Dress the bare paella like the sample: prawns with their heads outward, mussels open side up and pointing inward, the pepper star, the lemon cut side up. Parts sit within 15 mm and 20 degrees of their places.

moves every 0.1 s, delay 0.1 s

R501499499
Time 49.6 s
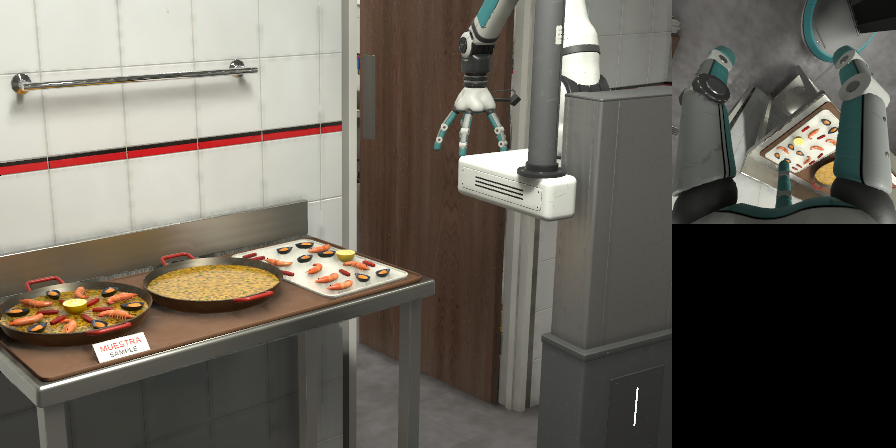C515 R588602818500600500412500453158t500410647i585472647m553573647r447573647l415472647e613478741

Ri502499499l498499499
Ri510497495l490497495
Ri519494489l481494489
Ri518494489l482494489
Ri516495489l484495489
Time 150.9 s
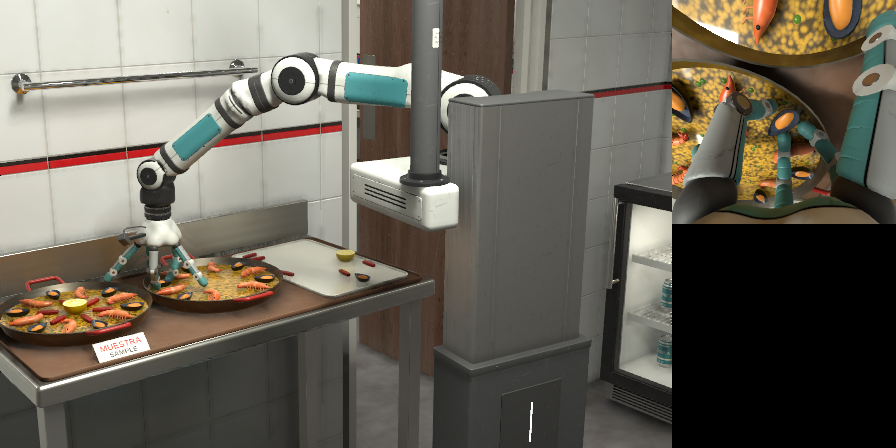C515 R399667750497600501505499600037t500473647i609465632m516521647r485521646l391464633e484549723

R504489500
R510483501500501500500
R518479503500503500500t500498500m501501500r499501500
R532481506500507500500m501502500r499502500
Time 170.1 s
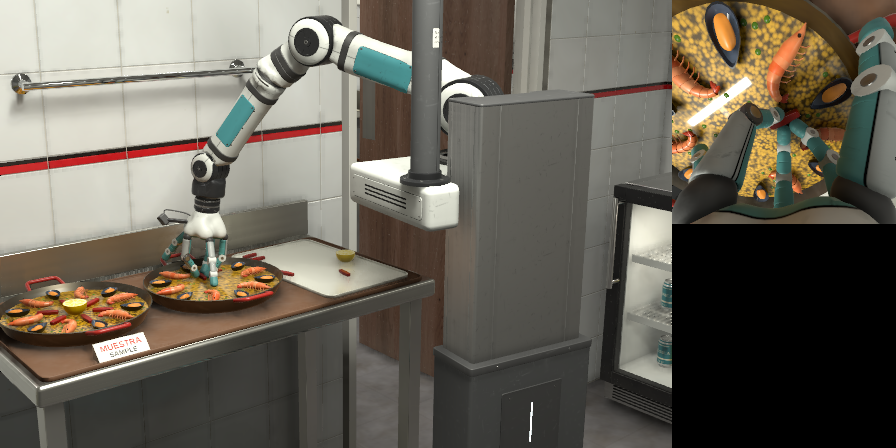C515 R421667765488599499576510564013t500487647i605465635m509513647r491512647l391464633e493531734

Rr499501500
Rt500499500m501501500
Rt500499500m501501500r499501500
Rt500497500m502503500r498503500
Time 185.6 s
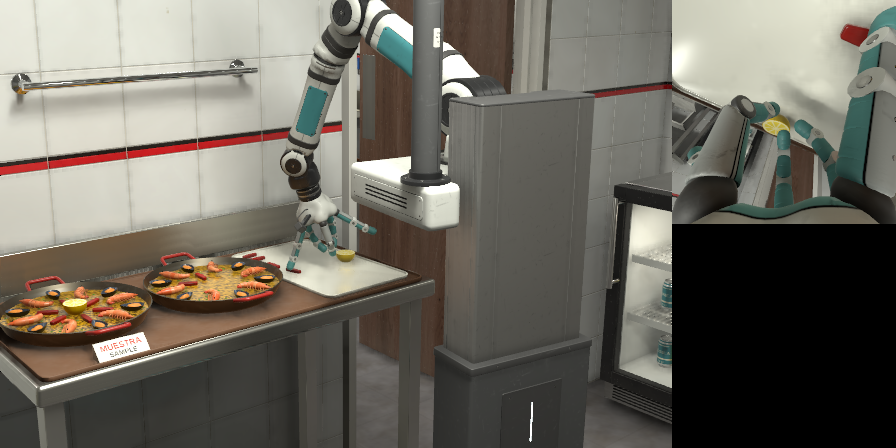C515 R497663802531593519475489596028t500478647i611464631m513517647r487518646l388464630e514517752

R496490498
R485491499
R475493499500499500500
R475496498499493501500
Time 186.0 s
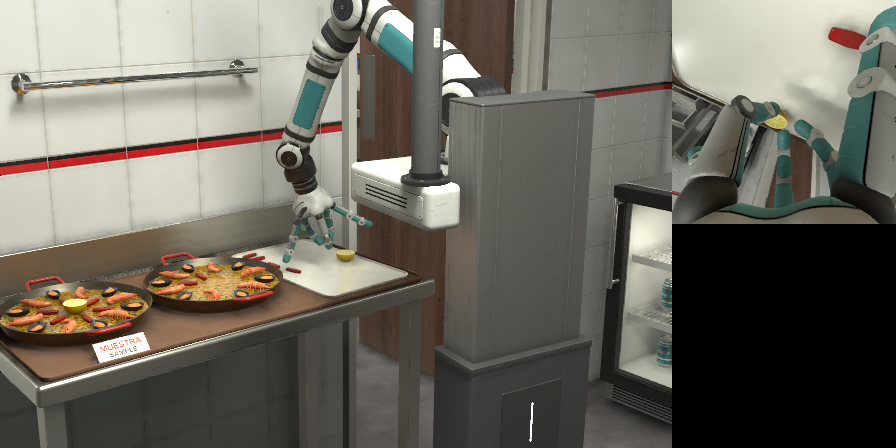C515 R493658801530593519475489596028t500478647i611464631m513517647r487518646l388464630e514514749

R481498498499487502500
R489498499498484502500
R493498499498483503500
R494498499498482503500
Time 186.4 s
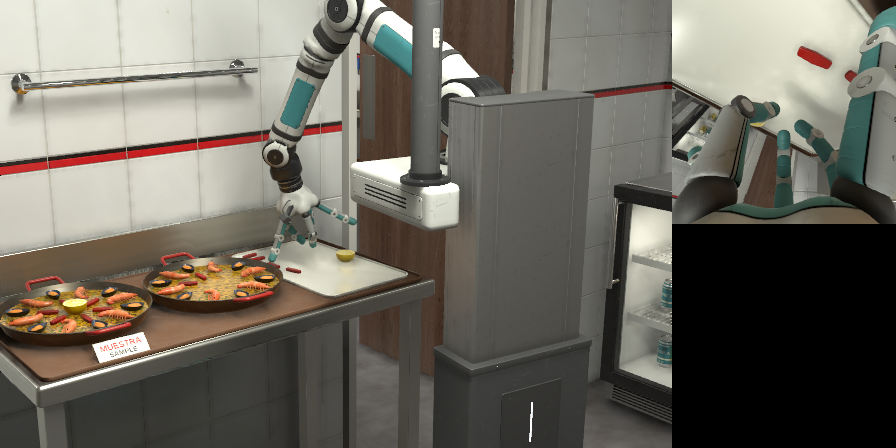C515 R484657800526594522460490591028t500478647i611464631m513517647r487518646l388464630e512515747

R495499499498482502500
R495499499497482502500
R494499499497482502500
R494499499497482502500
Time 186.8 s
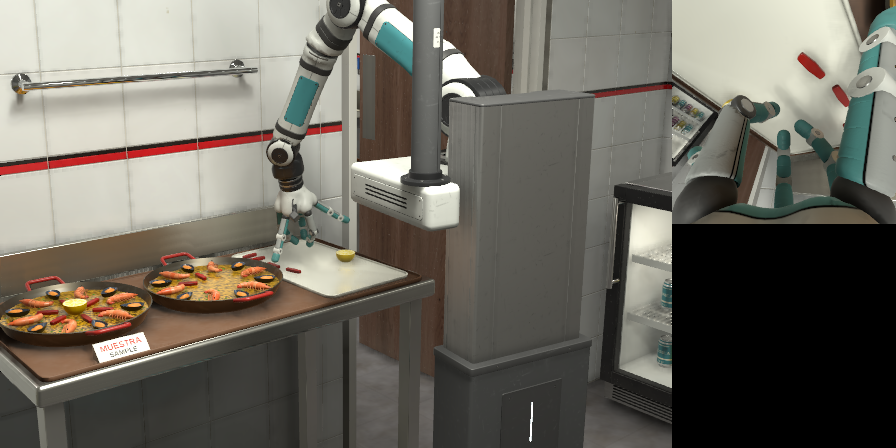C515 R480657800516596524437491577028t500478647i611464631m513517647r487518646l388464630e513513746

R495499500497482502500
R495498500497482502500
R494499499497482501500
R494499499497482501500
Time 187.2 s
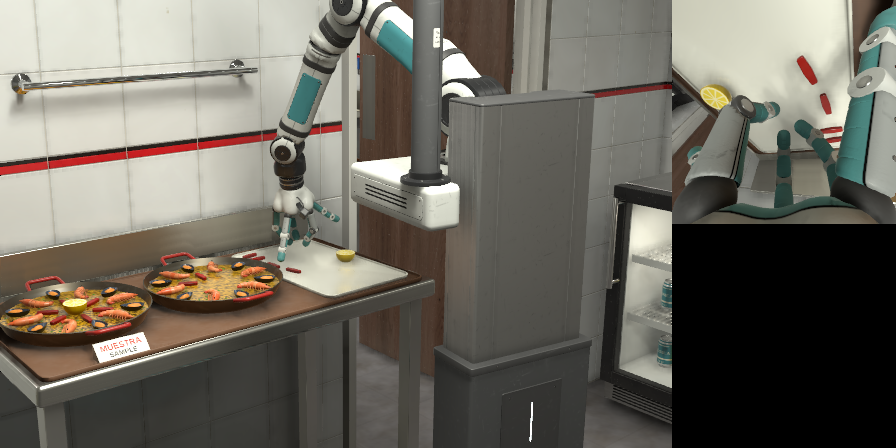C515 R477657800507597523418493557028t500478647i611464631m513517647r487518646l388464630e514511747

R494499499497482501500
R494499500497482500500
R494500500497482500500
R494501499497482500500
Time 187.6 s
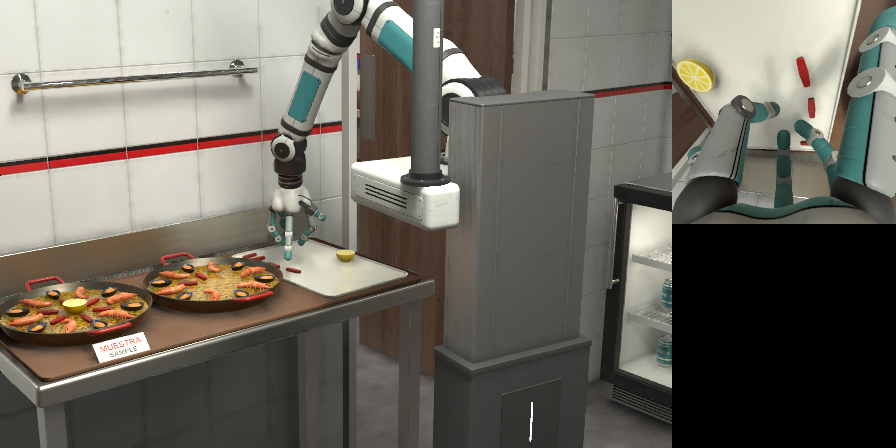C515 R473657800501598519406494533028t500478647i611464631m513517647r487518646l388464630e515512747

R495500499497482500500
R494500500497482500500
R494500500497482499500
R494501499497482499500
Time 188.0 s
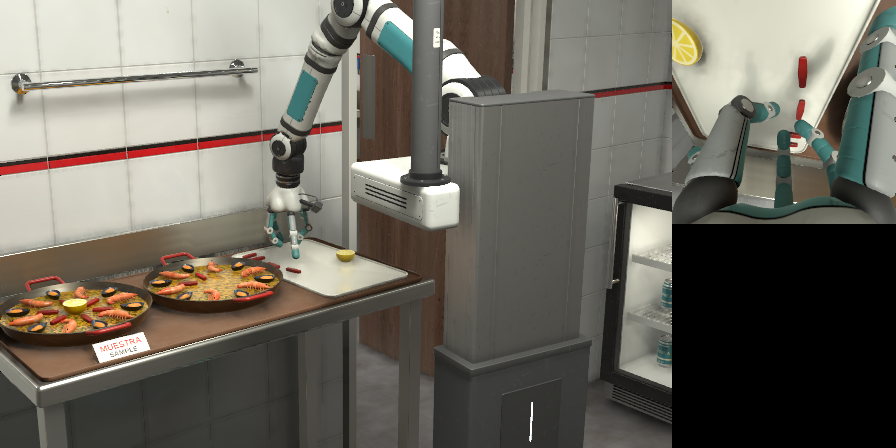C515 R470658800496599514400495506028t500478647i611464631m513517647r487518646l388464630e515513749

R494501499497482499500
R495501499497482499500
R494501500497482499500
R494501500497482498500
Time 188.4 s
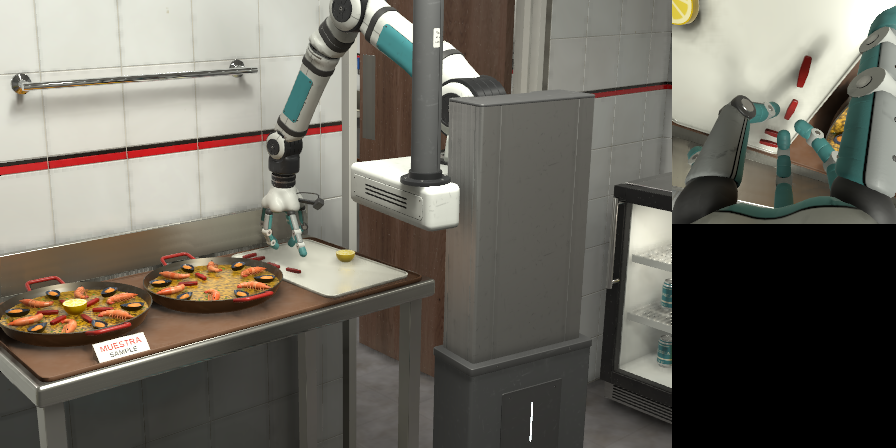C515 R467659799495600508402497478028t500478647i611464631m513517647r487518646l388464630e514515750

R494501500498481498500
R494502499498481498500
R494502499498482498500
R494501499498484498500
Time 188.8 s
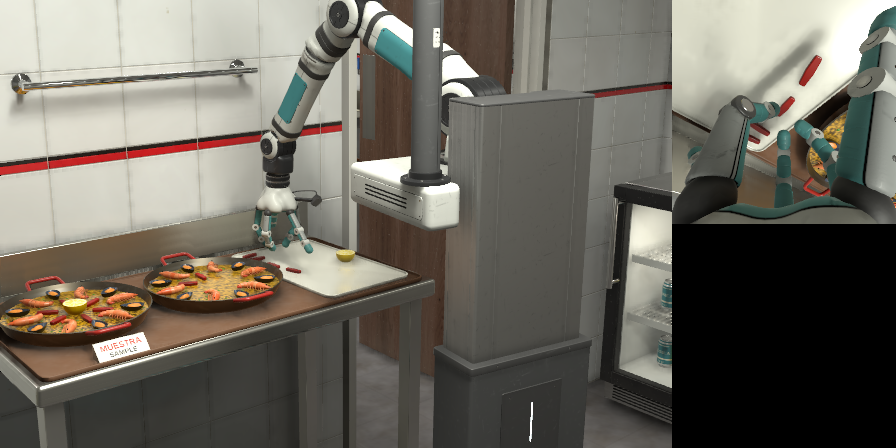C515 R464660799497600503412499452028t500478647i611464631m513517647r487518646l388464630e512519751

R495501500499485498500
R496501500499488499500
R497501499499492499500
hold
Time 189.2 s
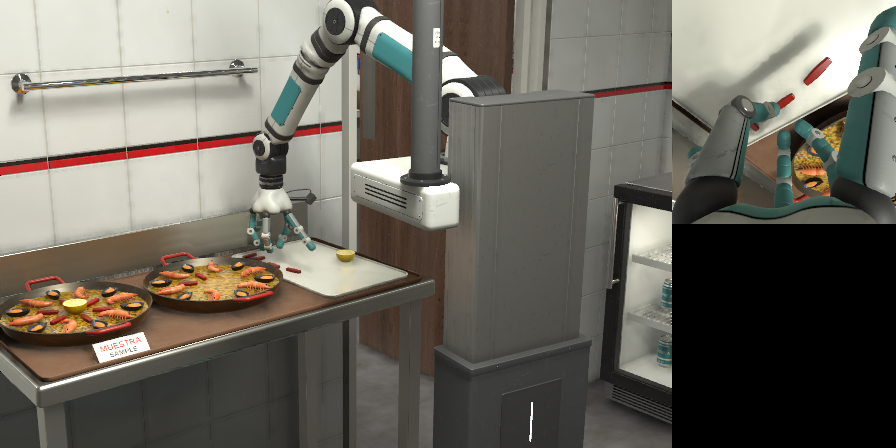C515 R461661799500600500426500432028t500478647i611464631m513517647r487518646l388464630e510523752

R501499500500499500500
hold
hold
hold
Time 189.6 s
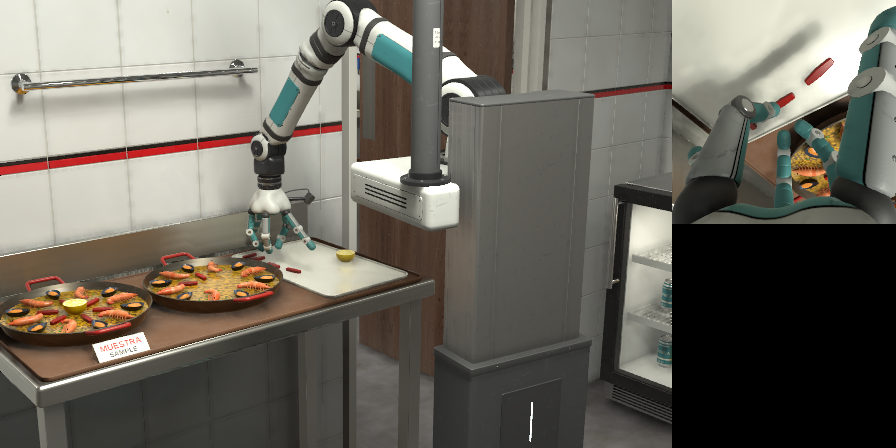C515 R460661799500600500428500431028t500478647i611464631m513517647r487518646l388464630e510523752

R501499499
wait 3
R502509501
R504520502
R504523501
R502518500t500502500m499499500r501499500l499500499
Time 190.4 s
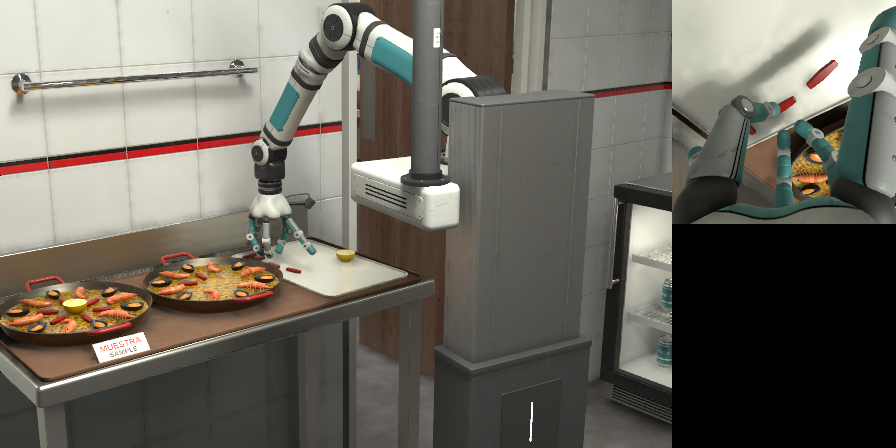C515 R461666800500600500428500431028t500478647i611464631m513517647r487518646l388464630e509526753

R501512499t500505500m497496500r503497500
R501507499t500505500
R501502500t500505500i502499498m497496500r503496500
Rt500505500m497496500r503496500
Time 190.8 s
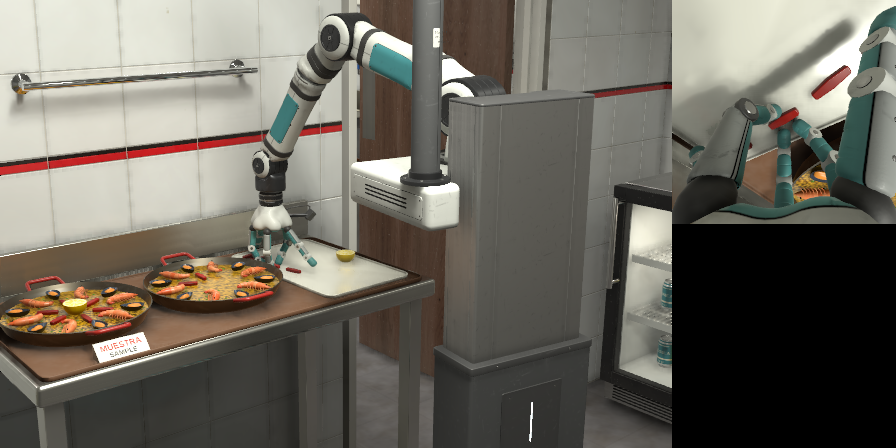C515 R461672800500600500428500431021t500482647i611464631m511515647r489516646l389464631e508531754

Rt500505500m497496500r503496500
Rt500505500i501500499m497496500r503496500
Rt500501499m499499499r500499499
Rt500503498i499501501m498498498r501498498l499500499
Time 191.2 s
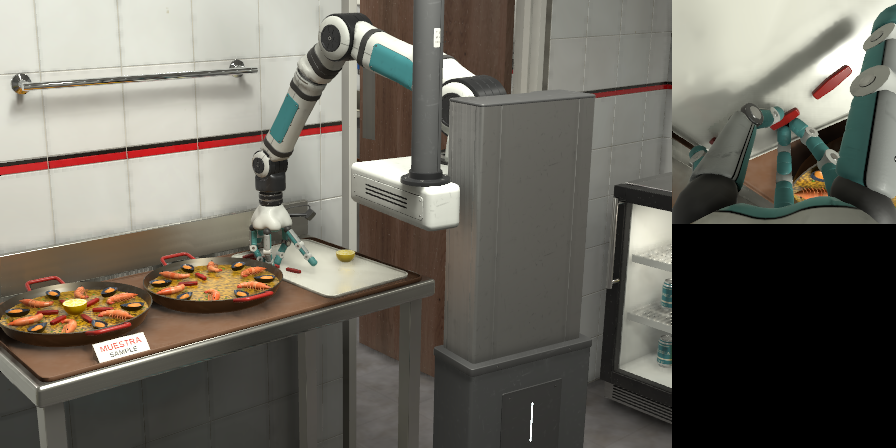C515 R461672800500600500428500431013t500486647i612463629m509512647r491512647l389464631e508531754

R502501499i498500501l501500500
R502499499i499500501l501500501
R502497499t500502499m499498499
R502494499i501500499r501499500
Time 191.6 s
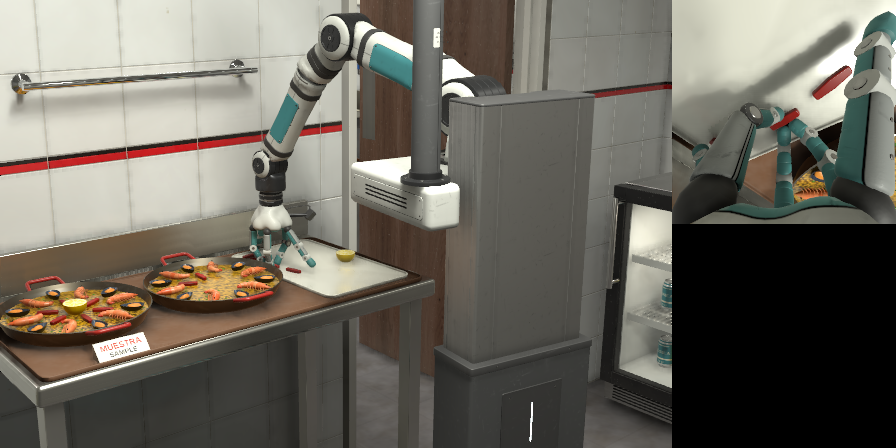C515 R461672800500600500428500431013t500487647i608465634m508512647r491512646l392465634e508531754

R501488499
R500484497
R498478492i498501501l501500500
R495473485500501500500
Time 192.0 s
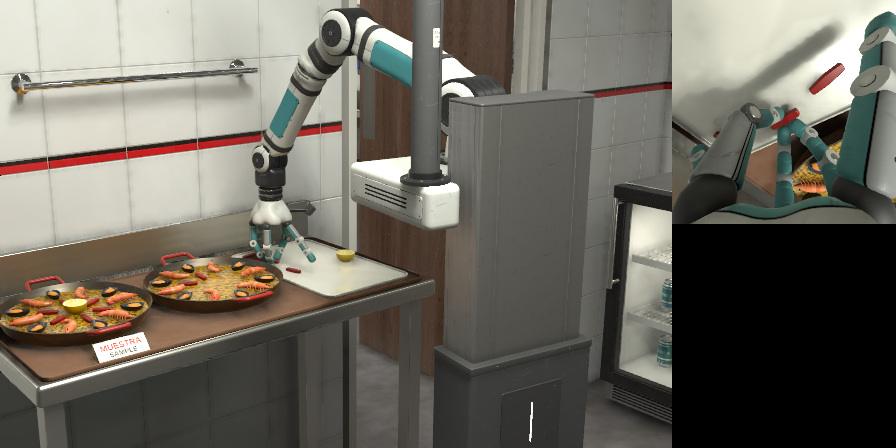C515 R461668799500600500428500431013t500486647i609465633m509512647r492512647l391465633e509527753

R490476471500502499500i497501502
R486484459500502498500m500498499l502501502
R483491454499502498500
R482495454499503498500
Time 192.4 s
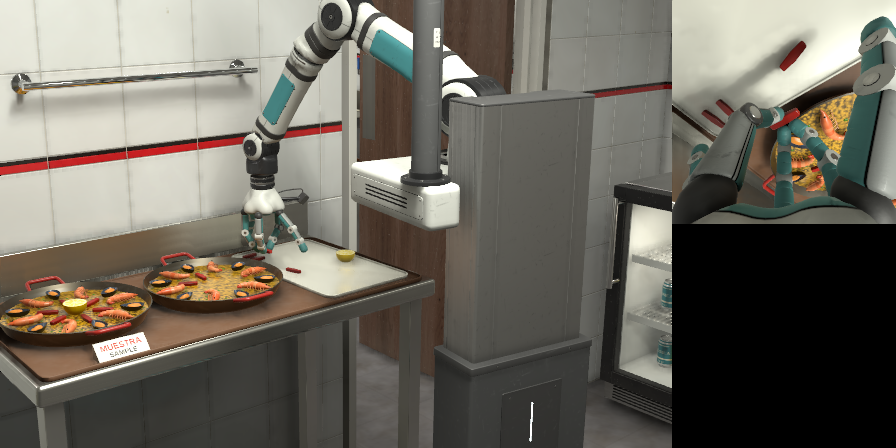C515 R456658787502600500426501432013t500486647i606466635m509512647r492512647l392465633e507518745

R483497454499503498500
R483498453499502498500
R483500453499502498500
R482501454499502498500
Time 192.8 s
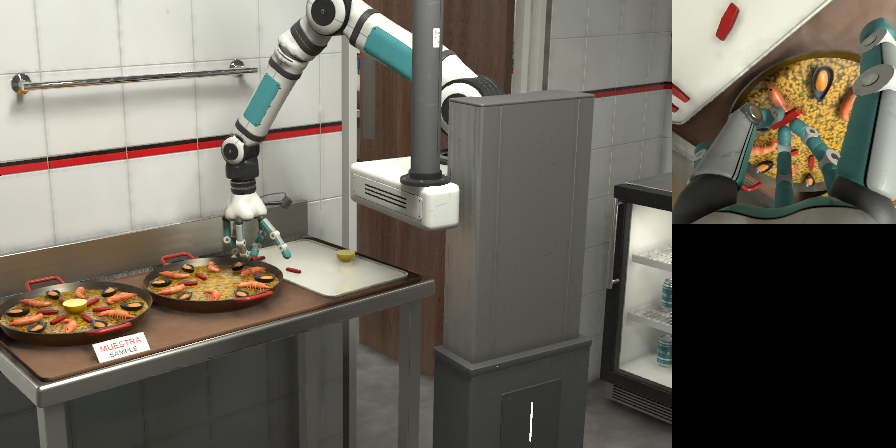C515 R448657767505600499424503435013t500486647i605466635m509512647r492512647l394466635e502516735

R484503456499503499500
R486504460499502499500
R490504470499501499500
R493503479500501499500r500498499
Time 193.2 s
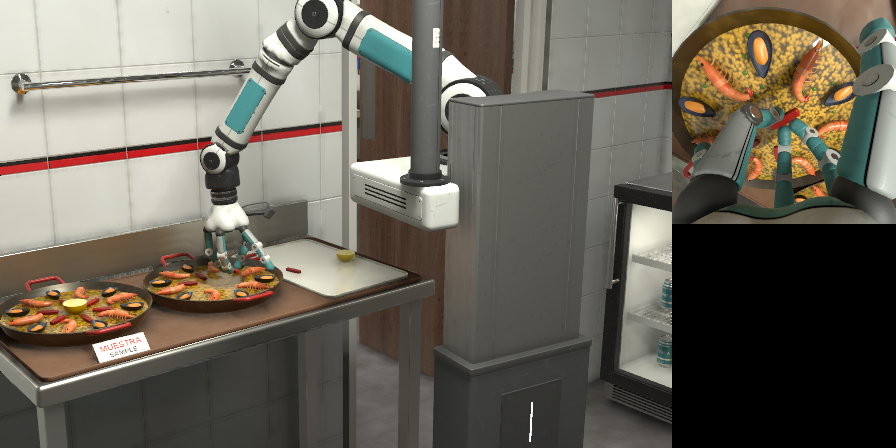C515 R439659746508600498422505438013t500486647i605466635m509512647r492512647l394466635e495518723

R497501489500501500500
hold
hold
hold
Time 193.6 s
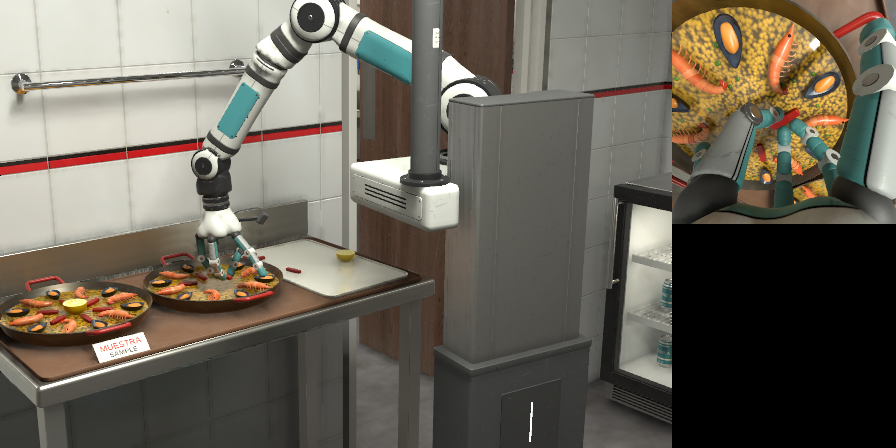C515 R438660742508600498421506439013t500486647i605466635m509512647r492512646l394466635e494518722

hold
R501507500
R501515501500499500500
R501515501
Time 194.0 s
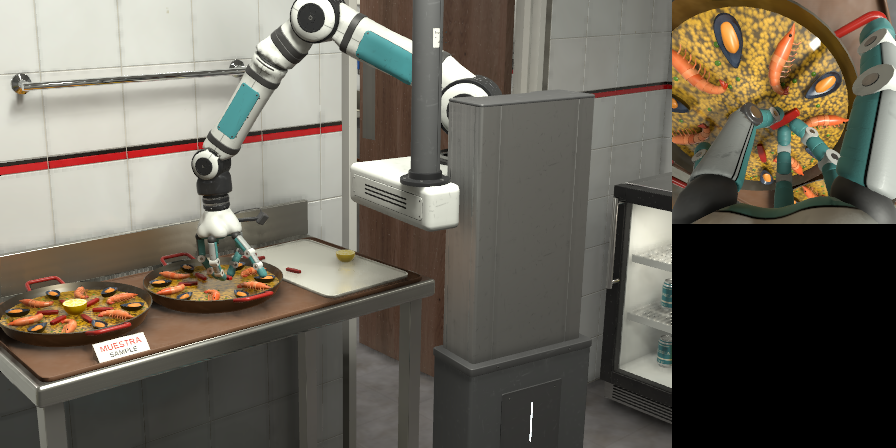C515 R438661742508600498421505439013t500486647i605466635m509512647r492512646l394466635e494519722

R501510500
R502505499
R502502499
Rt500501500m500499500r500499500
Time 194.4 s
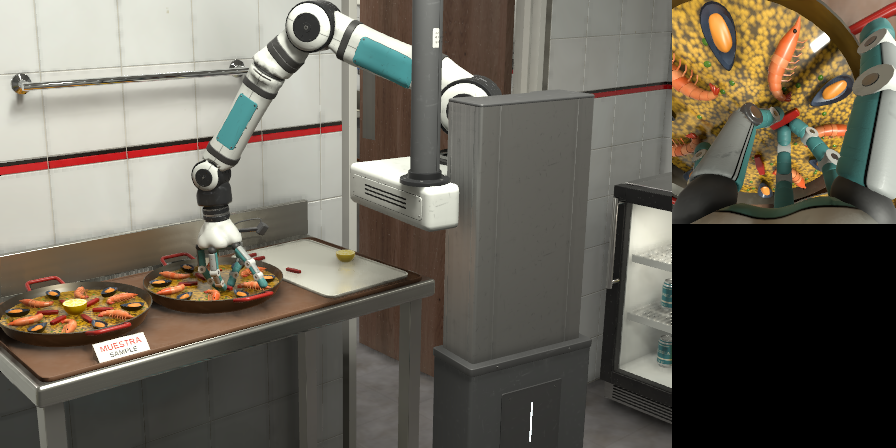C515 R438667742509600498421505438013t500486647i605466635m509512647r492512646l394466635e492523723

Rt500499500m500501500r500501500
R501499500m501501500r499501500
Rt500499500r499501500
Rt500499500m501501500r499501500
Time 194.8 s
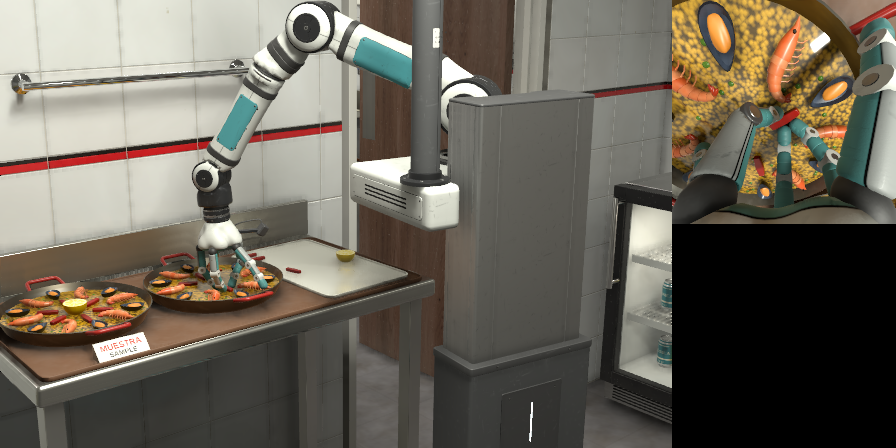C515 R438667742508600498422505438015t500485647i605466635m510513647r491513647l394466635e492524723

Rt500497500m502503500r498503500
Rt500495500i501500500m502503500r497504500
Ri504499497r498503500l496499497
Ri505498496l495498495
